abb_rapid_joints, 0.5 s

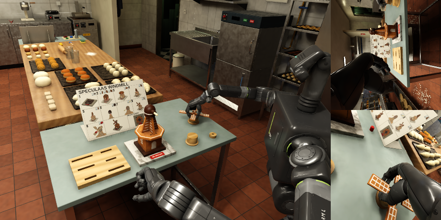R joints 2 72 -2 107 61 -59 19, 436 -452 75, 0 -1 -100, 100 1 0, 28, tips 15 24 124, 24 66 125, 7 66 125, -10 41 59, -21 40 54. L joints 52 78 -42 99 117 -49 -94, 516 360 236, 73 -3 -68, -5 99 -9, 23, tips 15 -28 124, 24 -65 125, 6 -66 126, -10 -40 66, -21 -39 59. Torso joints 334. Base. Camera 336 836 812, 19 -86 -48, -97 -24 4
T_ROB_R: MoveAbsJ [2.0,71.7,-1.6,107.0,60.6,-59.4,18.8], vmax, fine, tool0;
T_ROB_R: g_MoveTo 27.6;
T_ROB_R: Set_thumb [15.2,23.5,124.3];
T_ROB_R: Set_index [24.3,65.8,125.1];
T_ROB_R: Set_middle [6.7,66.4,125.2];
T_ROB_R: Set_ring [-9.7,40.6,59.3];
T_ROB_R: Set_little [-20.9,40.2,53.9];
T_ROB_L: MoveAbsJ [52.5,77.6,-42.1,99.0,116.8,-48.6,-94.1], vmax, fine, tool0;
T_ROB_L: g_MoveTo 22.7;
T_ROB_L: Set_thumb [15.3,-27.9,124.4];
T_ROB_L: Set_index [23.6,-65.4,125.2];
T_ROB_L: Set_middle [5.9,-65.8,125.7];
T_ROB_L: Set_ring [-10.2,-40.2,66.1];
T_ROB_L: Set_little [-21.1,-39.4,59.4];
Set_torso [333.5];
Set_base [0.0,0.0,0.0];

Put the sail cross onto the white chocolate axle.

T_ROB_R: MoveAbsJ [23.1,63.5,-15.3,124.2,37.0,-77.3,33.4], vmax, fine, tool0;
T_ROB_R: g_MoveTo 13.1;
T_ROB_R: Set_thumb [15.7,35.1,121.7];
T_ROB_R: Set_index [23.3,60.8,124.1];
T_ROB_R: Set_middle [6.4,60.8,123.2];
T_ROB_R: Set_ring [-10.6,42.2,56.4];
T_ROB_R: Set_little [-20.9,40.8,51.9];
T_ROB_L: Set_thumb [15.2,-28.0,124.4];
T_ROB_L: Set_middle [5.8,-65.9,125.7];
T_ROB_L: Set_ring [-10.3,-40.0,66.0];
T_ROB_L: Set_little [-21.5,-39.5,58.7];
Set_base [-0.1,0.0,0.0];
